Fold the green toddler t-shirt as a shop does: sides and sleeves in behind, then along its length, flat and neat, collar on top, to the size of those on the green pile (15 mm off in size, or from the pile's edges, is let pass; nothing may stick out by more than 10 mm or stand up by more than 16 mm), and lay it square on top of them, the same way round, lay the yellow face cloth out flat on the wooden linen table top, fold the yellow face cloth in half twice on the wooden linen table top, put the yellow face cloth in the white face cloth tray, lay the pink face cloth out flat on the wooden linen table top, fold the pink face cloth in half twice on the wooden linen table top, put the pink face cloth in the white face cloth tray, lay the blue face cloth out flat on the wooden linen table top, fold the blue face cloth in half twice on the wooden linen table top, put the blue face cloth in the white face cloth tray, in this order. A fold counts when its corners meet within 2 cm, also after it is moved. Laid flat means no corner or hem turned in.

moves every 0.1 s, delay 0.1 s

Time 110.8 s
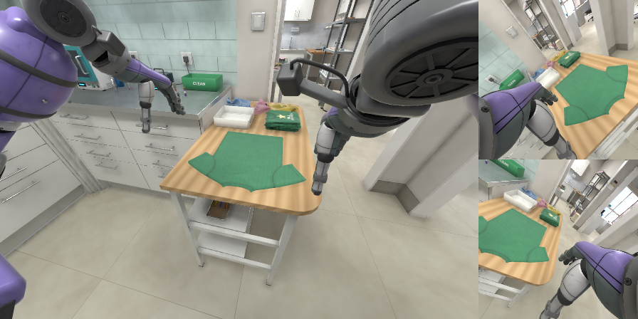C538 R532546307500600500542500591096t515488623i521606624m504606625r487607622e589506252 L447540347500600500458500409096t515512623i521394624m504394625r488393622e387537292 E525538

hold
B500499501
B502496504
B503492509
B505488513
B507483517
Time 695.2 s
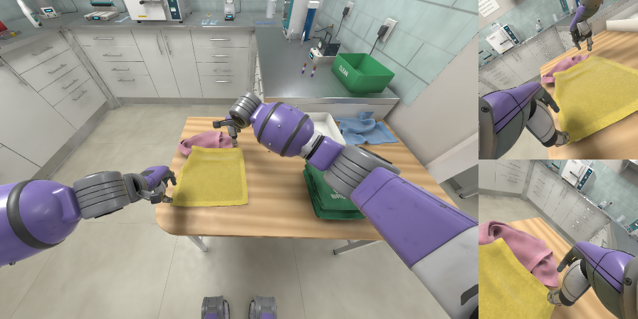C551 R487610367498600498475501597027t515518624i515576625m506543574r490540566e551564294 L441612309510599500504500400027t515482624i515424625m507457574r490460566e374551244 E500552

R491511524501496498500
R495513513
R498515505501499500500
R500519501501499500500
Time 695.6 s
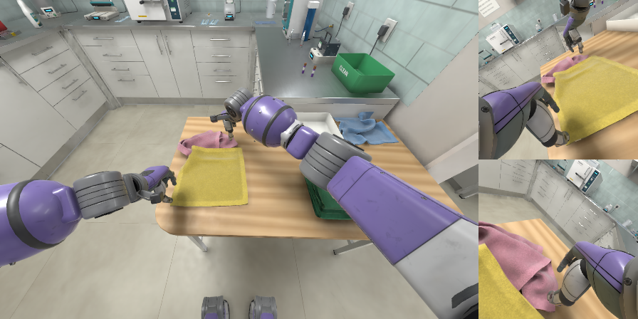C551 R483614378500600499470501595027t515518624i515576625m506543574r490540566e538560297 L441612309510599500504500400027t515482624i515424625m507457574r490460566e374551244 E500552

R500519500
R500512500
hold
hold
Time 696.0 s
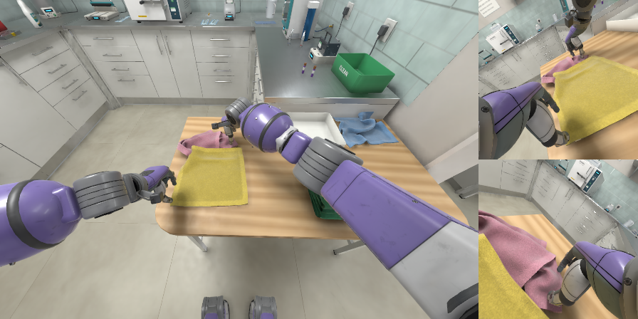C551 R483621378500600499469501595027t515518624i515576625m506543574r490540566e536562296 L441612309510599500504500400027t515482624i515424625m507457574r490460566e374551244 E500552

hold
R500501500
R500502500
R500503499
R500503499
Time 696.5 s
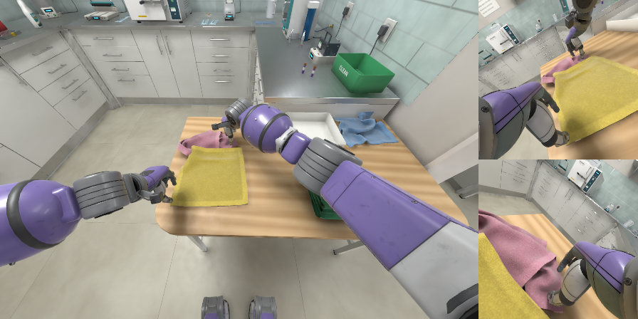C551 R483621378500600500469500595027t515518624i515576625m506543574r490540566e536562296 L441612309510599500504500400027t515482624i515424625m507457574r490460566e374551244 E500552

R500503500
R500503500
Rt501499500
hold
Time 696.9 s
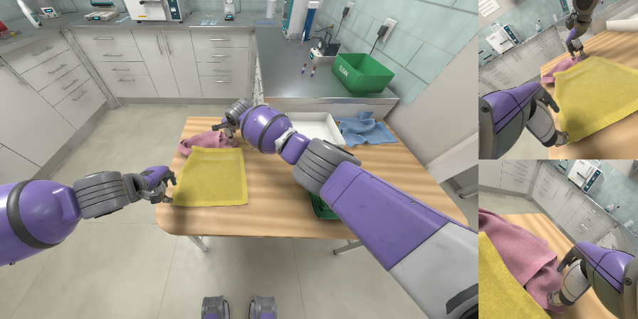C551 R483622378500600500469500595027t515518624i515576625m506543574r490540566e535562296 L441612309510599500504500400027t515482624i515424625m507457574r490460566e374551244 E500552

Rt501502500i500498500
R500503500t501508499i501493499m500500498r500500499
Rt501513498i501487498m500500497r500500497
Rt501514498i501487498m500500497
Rt501512498i501490498m500500497r500500497
Rt500505500i500496500m500500497r500500497
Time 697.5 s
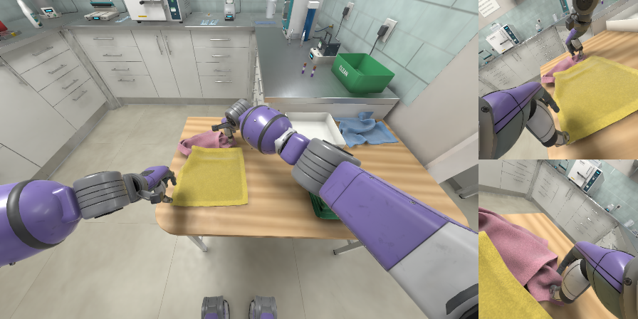C551 R483622378500600499469501595009t515530622i516564623m506543571r490540563e535562296 L441612309510599500504500400027t515482624i515424625m507457574r490460566e374551244 E500552

Rt500501500i500500501m500500498r500500498
Rt500496501i500504501m500500501r500500501
Rt500491502i499508502m500500505r500500504
Rt500490502i499509501r500500505
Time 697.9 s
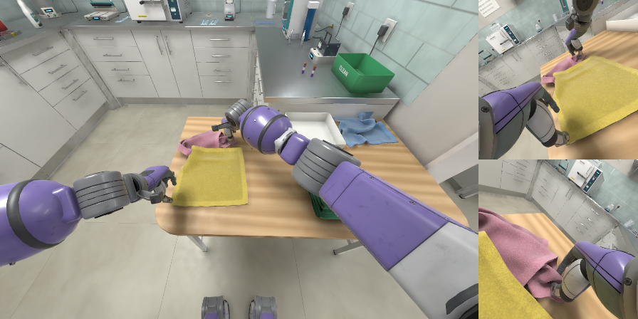C551 R483622378500600500469500595006t516532622i516563624m507543570r490540562e535562296 L441612309510599501504500400027t515482624i515424625m507457574r490460566e374551244 E500552

Rt499490502i498508501m500500502
R501503500t500492502i499507501m500500501
Rt499495501i499503501
Rt500503500i500499500
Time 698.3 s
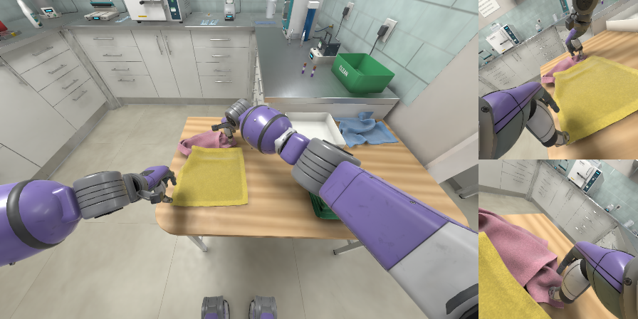C551 R483622378500600500469500595018t515524624i515572625m507543574r490540566e535562296 L441612310510599501504500400027t515482624i515424625m507457574r490460566e374551244 E500552

Rt500509499i501493499m500500498r500500497
Rt500510498i501491498m500500497
R501503500t501513497i502488497m500500497r500500497
Rt501511497i501491498m500500497r500500497
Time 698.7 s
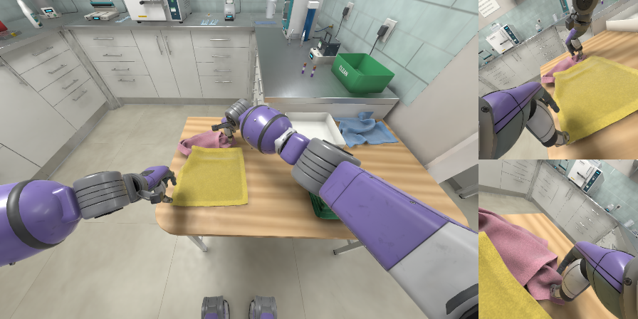C551 R483622378500600499469500595007t515531623i516565624m507543571r490540564e535562296 L441612309510599501504500400027t515482624i515424625m507457574r490460566e374551244 E500552

Rt501508498i501493499m500500497r500500497
Rt500505499i500495499m500500497r500500497
Rm500500497r500500497
R500502500t500501500i500499500m500500497
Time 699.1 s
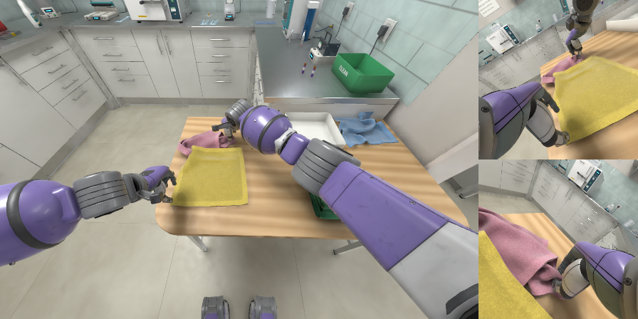C551 R483622378500600500469500595000t516539622i516558623m507543567r490540559e535562296 L441612309510599501504500400027t515482624i515424625m507457574r490460566e374551244 E500552

Rt500499501i500501501m500500497r500501498
R500503500t500498501i500503501m500501498
Rt500497501i499503501m500501500r500502500
Rt500496501i499503501m500501502r500501502
R501503500t500496502i499503501m500500502r500500502
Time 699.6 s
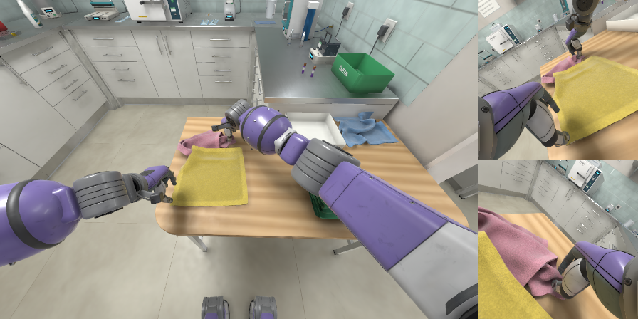C551 R483622378500600500469500595000t515538622i516560624m507544564r490542558e535562296 L441612310510599501504500400027t515482624i515424625m507457574r490460566e374551244 E500552

Rt500494502m499501504r500499504
Ri500505501m499499508r500498507
R501503499t500500501i500499500m500499506r500499505
Rt501505499i501493499m500500501r499500500
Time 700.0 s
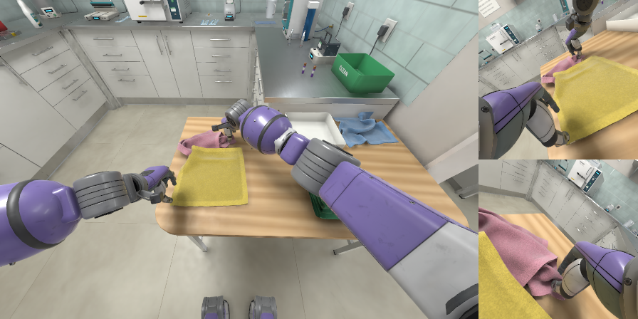C551 R483622378500600500469500595001t515537623i516562624m506544569r490541563e535562296 L441612310510599501504500400027t515482624i515424625m507457574r490460566e374551244 E500552

Rt501509497i501489497m500500497r500500497
R501503500t501509497i501490497m500500497r500500497
Rm500500497r500500497
R500502500m500500497r500500497
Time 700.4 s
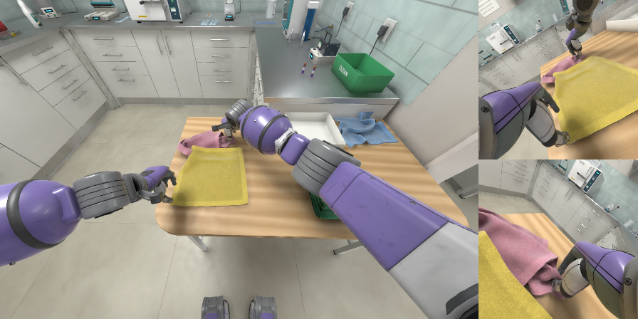C551 R483622378500600500469500595000t516539622i516558624m506543570r490540562e535562296 L441612310510599501504500400027t515482624i515424625m507457574r490460566e374551244 E500552

Rt500509497i501492497m500500497
Rm500500497r500501497
Rm500500497
Rm500500497r500501498
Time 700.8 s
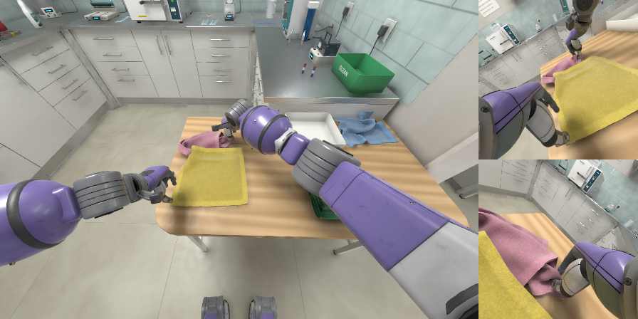C551 R483622378500600500469500595000t516539622i516558624m507544566r490541559e535562296 L441612309510599501504500400027t515482624i515424625m507457574r490460566e374551244 E500552

Rm500501498r500501498
hold
R500503500m500501499r500501499
hold
Rr500501500
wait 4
R501498505501502500500
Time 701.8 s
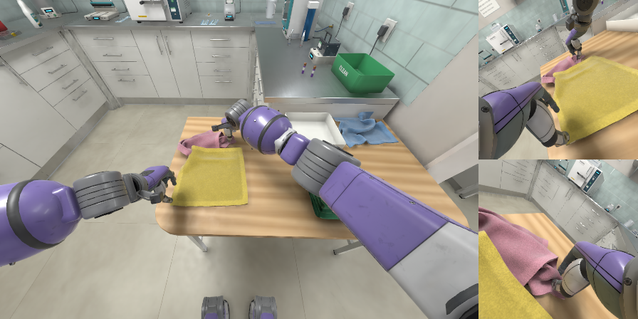C551 R483622378500600500469500595000t516540622i516558624m507545563r490543556e535562296 L441612310510599501504500400027t515482624i515424625m507457574r490460566e374551244 E500552

R502493510502503501500
R502487515504504501500
R502484516504505501500t501508497
R500479517506505501500e497485506
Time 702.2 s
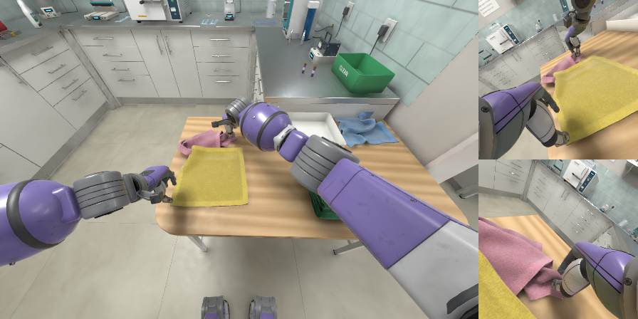C551 R483619382499600503473497596000t516540622i516558624m507545563r490543556e534561296 L441612309510599500504500400027t515482624i515424625m507457574r490460566e374551244 E500552

R499478516506505502500e500484507
R498478515507504502500e501485507
R497480513506504501500e499486505
R496481511506503501500e499487505
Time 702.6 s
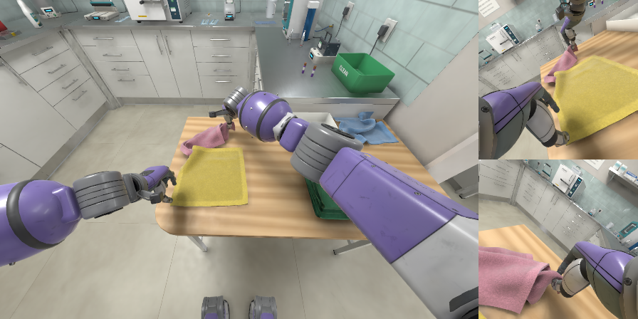C551 R483610389497599512480488597000t516540622i516558624m507545563r490543556e533555299 L441612309510599500504500400027t515482624i515424625m507457574r490460566e374551244 E500552

R497485508505503501500e499489504
R498491505
hold
hold
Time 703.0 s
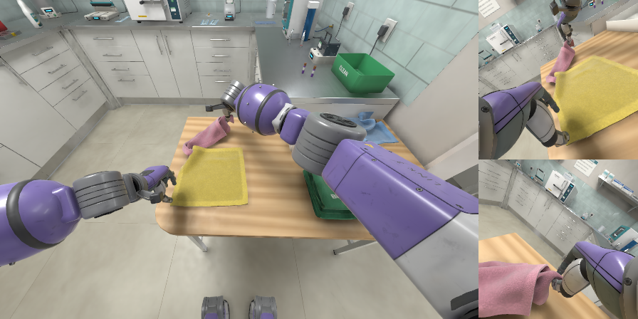C551 R482605392497598517483482597000t515540622i516558624m507545563r490543556e533550300 L441612310510599501504500400027t515482624i515424625m507457574r490460566e374551244 E500552

hold
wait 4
R499494499
R498488499501499500500
R497483499
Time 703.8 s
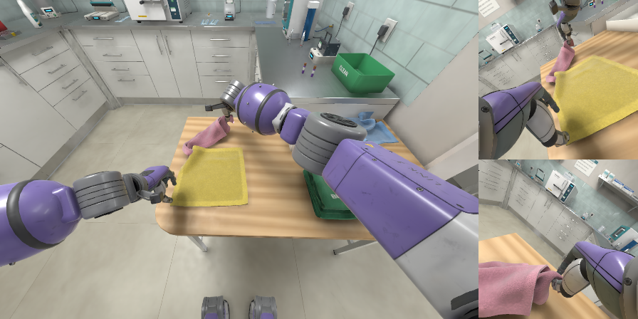C551 R481604392497598517483482597000t515540622i516558624m507545563r490543556e533550300 L441612309510599500504500400027t515482624i515424625m507457574r490460566e374551244 E500552

R497483498501499500500
R495480497502499501500
R494478497502499501500
R494477496502498500500
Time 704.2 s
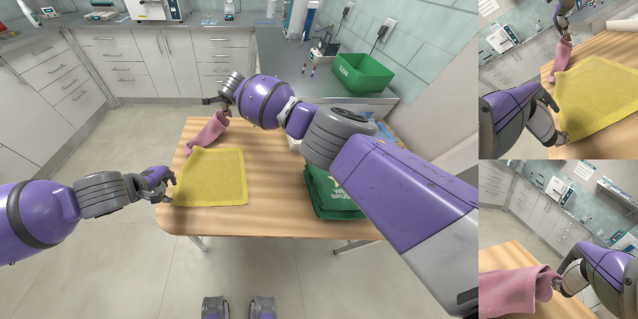C551 R480596391496598520481480596000t516540622i516558624m507545563r490543556e536548301 L441612309510599500504500400027t515482624i515424625m507457574r490460566e374551244 E500552

R494476495502498500500
R492475494502498501500
R491475493502499501500e506489503
R491475492502498500500
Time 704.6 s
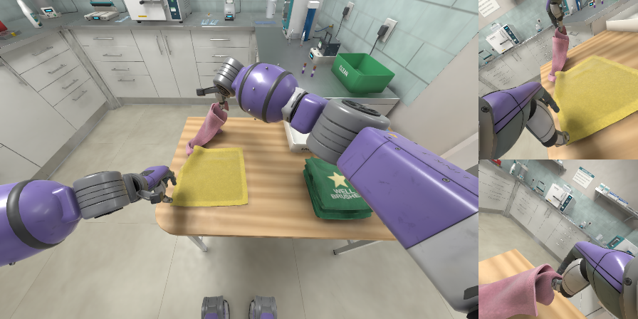C551 R477586389495597523479477595000t516540622i516558624m507545563r490543556e539545302 L441612309510599500504500400027t515482624i515424625m507457574r490460566e374551244 E500552

R490476492503498500500
R489476491503498501500
R488476490502498501500
R488476489502498501500
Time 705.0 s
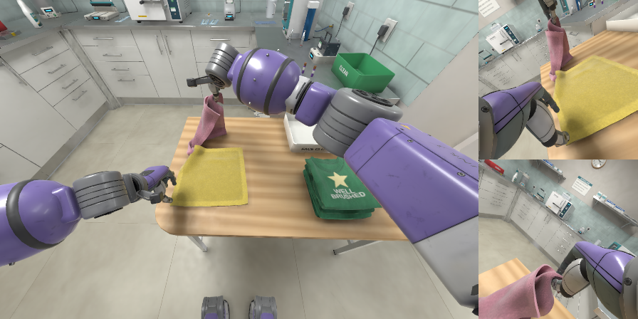C551 R472575385493596527477473593000t516540622i516558624m507545563r490543556e541541303 L441612309510599500504500400027t515482624i515424625m507457574r490460566e374551244 E500552

R487476487502497500500
R486477485502497500500
R485478483501497501500e500488502
R484479482501497501500
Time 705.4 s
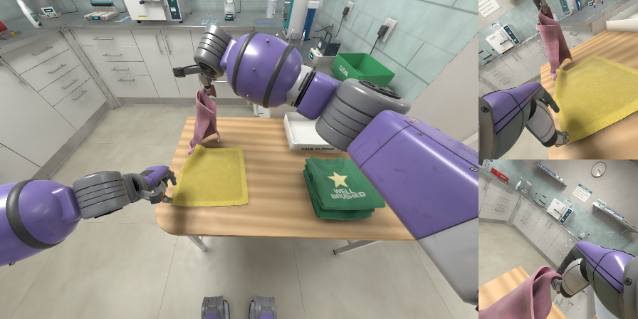C551 R467566380492595529474470592000t516540622i516558624m507545563r490543556e541538304 L441612309510599500504500400027t515482624i515424625m507457574r490460566e374551244 E500552

R484479481502497501500
R484481480502497500500
R484483480502497500500
R484485481501497500500
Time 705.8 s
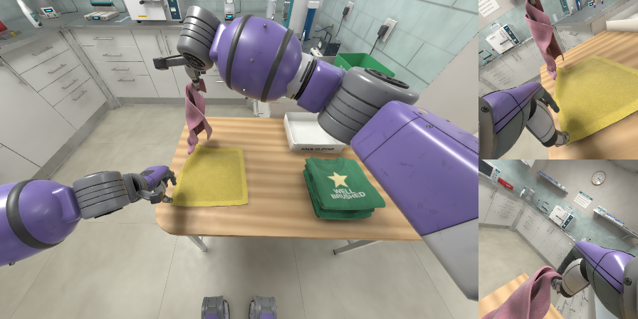C551 R460557371490594531470467589000t516540622i516558624m507545563r490543556e541534304 L441612309510599500504500400027t515482624i515424625m507457574r490460566e374551244 E500552

R484486482501497501500
R485488482501498501500
R486489482502498501500
R486491483
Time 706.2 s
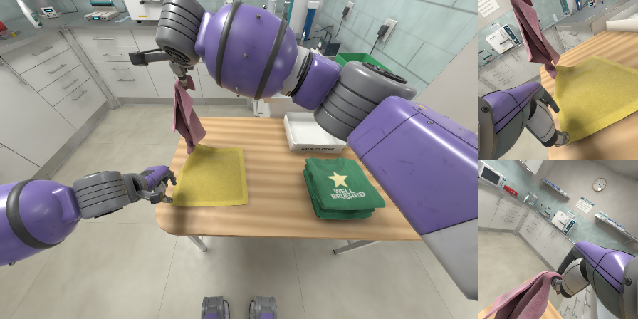C551 R454553365488594532467465588000t516540622i516558624m507545563r490543556e539532304 L441612309510599500504500400027t515482624i515424625m507457574r490460566e374551244 E500552

R486492484501499500500
R487494485501499500500
R489494486
R490495487501499501500e496495500
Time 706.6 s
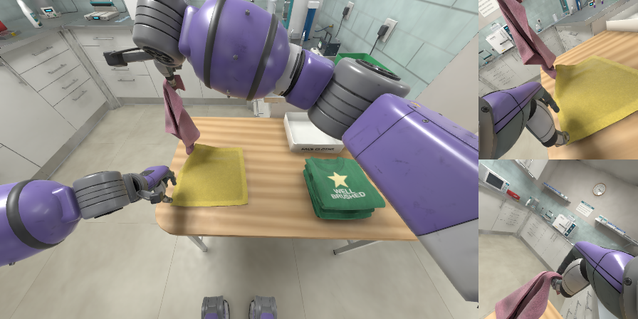C551 R449550358487593534466464587000t516540622i516558624m507545563r490543556e536531304 L441612309510599500504500400027t515482624i515424625m507457574r490460566e374551244 E500552

R492496489
R495498494500499500500
R498499498500499500500
hold
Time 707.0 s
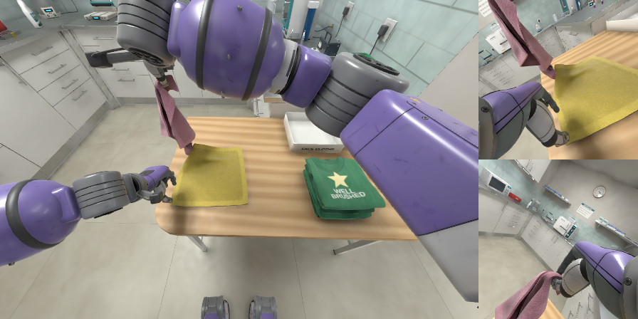C551 R446548355486593534465463586000t516540622i516558624m507545563r490543556e534530304 L441612309510599500504500400027t515482624i515424625m507457574r490460566e374551244 E500552

hold
hold
hold
hold
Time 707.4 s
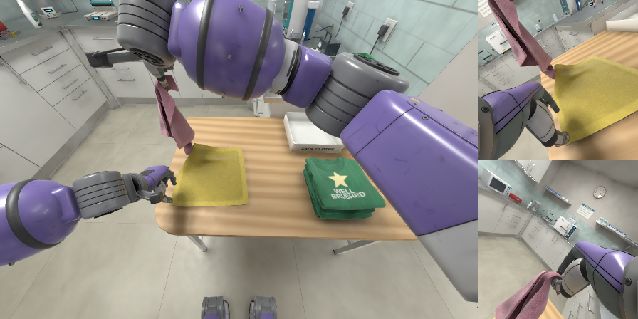C551 R446548355486593535465463586000t516540622i516558624m507545563r490543556e534530304 L441612309510599500504500400027t515482624i515424625m507457574r490460566e374551244 E500552

hold
hold
hold
hold
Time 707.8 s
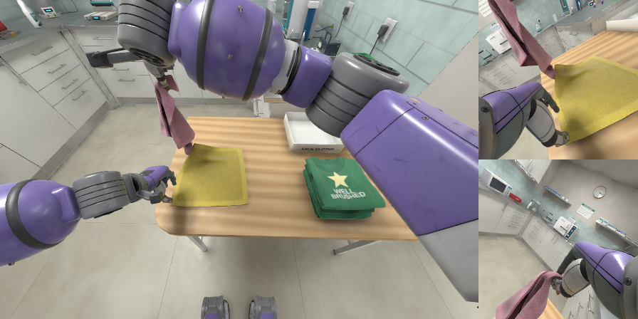C551 R446548355486593535465463586000t516540622i516558624m507545563r490543556e534530304 L441612309510599500504500400027t515482624i515424625m507457574r490460566e374551244 E500552

hold
hold
hold
hold
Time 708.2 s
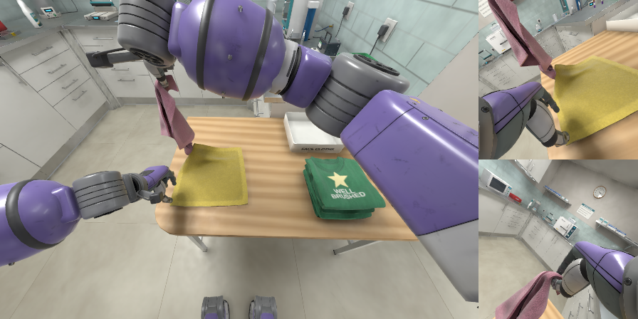C551 R446548355486593535465463586000t516540622i516558624m507545563r490543556e534530304 L441612309510599500504500400027t515482624i515424625m507457574r490460566e374551244 E500552

hold
hold
hold
L498499502502503500500
L495498505503506499500t500499500
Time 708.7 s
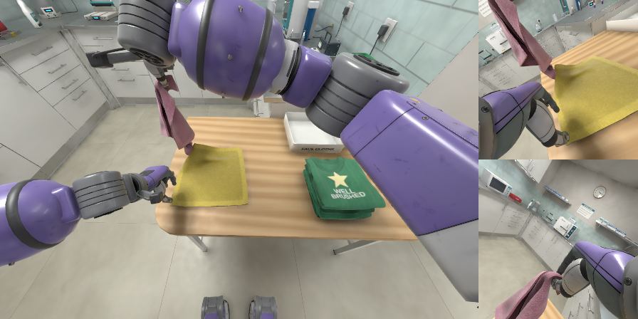C551 R446548355486593535465463586000t516540622i516558624m507545563r490543556e534530304 L441612309510599501504500400027t515482624i515424625m507457574r490460566e374551244 E500552

L493498508504508499500i500501500
L492498509505509499500i500500501
L493498510506511499500t500496500i500504500m500500499r500500499
L492499511507512499500t500499500i500502500m499500500r500500499
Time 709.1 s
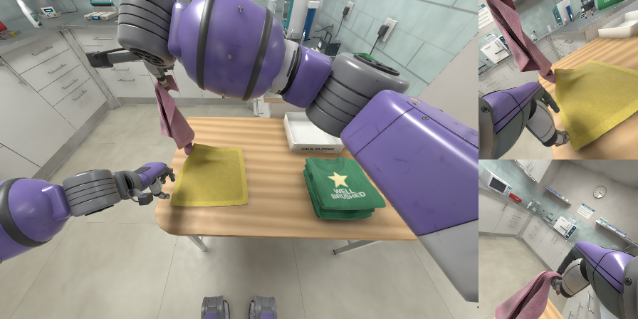C551 R446548355486593535465463586000t516540622i516558624m507545563r490543556e534530304 L438611313512599506490508401025t515481624i515425626m507457574r490460566e371546241 E500552

L491499512507513499500r499500500
L491499513508514499500i500501500r500500501
L491499515508514499500
L492499515508515498500t500499500
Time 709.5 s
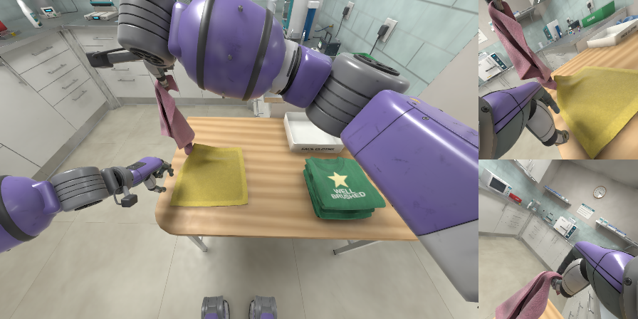C551 R446548355486593535465463586000t516540622i516558624m507545563r490543556e534530304 L435611318515598513473517405024t515480624i515427625m506457574r490460566e370543239 E500552

L492499515508515498500t500496500i500505499m500500499r500500499
L492500515508515499500t500499500i500501500m501500500
L495500511506510499500
Le501505499
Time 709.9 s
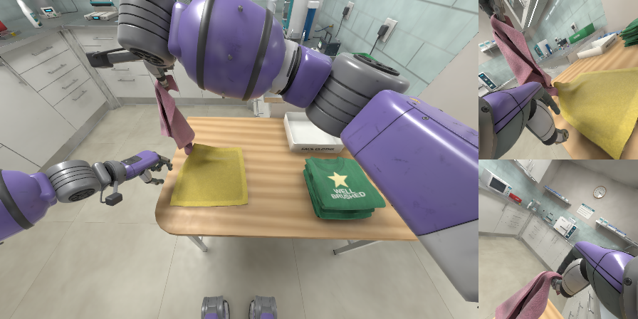C551 R446548355486593535465463586000t516540622i516558624m507545563r490543556e534530304 L432610325520596520455527415021t515478624i515429625m506457574r490460566e370541240 E500552

Lr500500501e501509495
Le501511493
Le502511494
Le502512493
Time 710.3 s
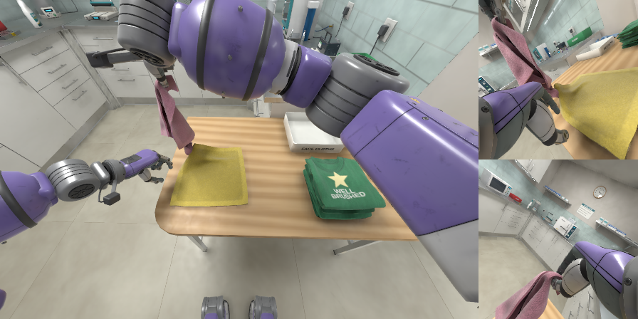C551 R446548355486593534465463586000t516540622i516558624m507545563r490543556e534530304 L432610325521595521454529416022t515479624i515428625m507457574r490460566e371544239 E500552

Le503513493
Le503515492
Le504517491
Le506521490
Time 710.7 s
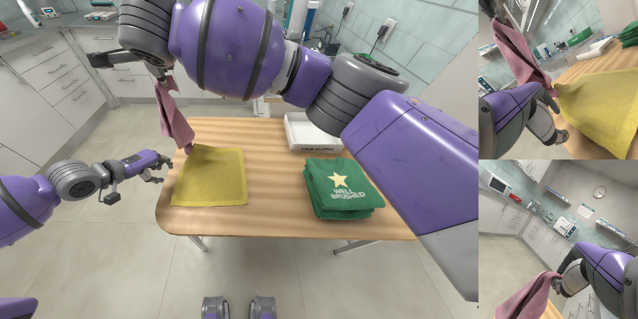C551 R446548355486593535465463586000t516540622i516558624m507545563r490543556e534530304 L432610325521596521454529416022t515479624i515428625m507457574r490460566e372549236 E500552

L500499501t500499500e507521490
L498500506503505499500e504510499
L495502513506511497500i500501500e502504507
L492502518508514496500t500497500i500504500r500500499
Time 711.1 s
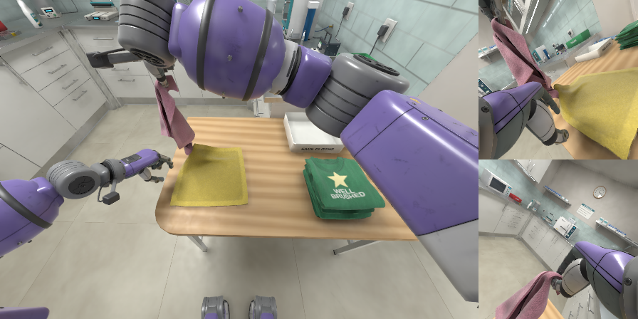C551 R446548355486593535465463586000t516540622i516558624m507545563r490543556e534530304 L432611327523595522450531419022t515479624i515428625m507457574r490460566e374556233 E500552

L492502520509515494500t500499500i500501500
L494501519509515493500t500497500i500503500
L496501518509515493500t500500501i500499500
L497502518508515494500r500500501
